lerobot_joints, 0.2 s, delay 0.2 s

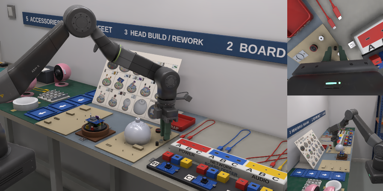R joints 45 59 58 0 63 -4, 470 -500 28, 0 0 -100, -66 -76 0, 23. Torso joints 435. Base. Camera -630 -959 596, 84 43 -33, 45 -89 1
{"j1.pos": 44.8, "j2.pos": 58.9, "j3.pos": 57.9, "j4.pos": -0.1, "j5.pos": 63.2, "j6.pos": -3.8, "grip.pos": 21, "t1.pos": 434.7, "forward.pos": 0.0, "left.pos": 0.0, "turn_left.pos": 0.0}

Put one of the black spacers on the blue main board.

{"j1.pos": 44.9, "j2.pos": 59.2, "j3.pos": 58.1, "j4.pos": -0.1, "j5.pos": 62.8, "j6.pos": -3.9, "grip.pos": 7, "t1.pos": 434.7, "forward.pos": 0.0, "left.pos": 0.0, "turn_left.pos": 0.0}
